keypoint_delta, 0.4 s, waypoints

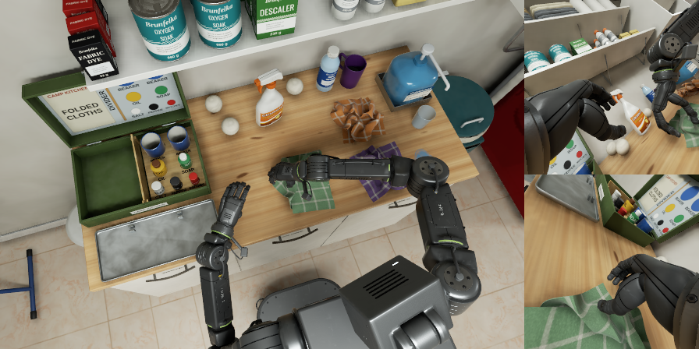R 74 1133 415, -1 100 0, -95 -1 32, 38, tips 12 14 104, 18 64 105, 3 65 105, -11 65 102, -23 67 92. L -43 1006 334, 30 58 76, -21 82 -54, 38, tips 13 -14 104, 18 -65 105, 3 -65 105, -11 -65 102, -24 -66 92. Base. Camera 2077, 1 93 37, 100 -1 0

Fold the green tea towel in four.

R496505499489501488512501513t500500500i500501501m500500500r500500500l500500500 L500500500499504497501496502t500500500i499499500m500499500r500500500l500500500 B500500500
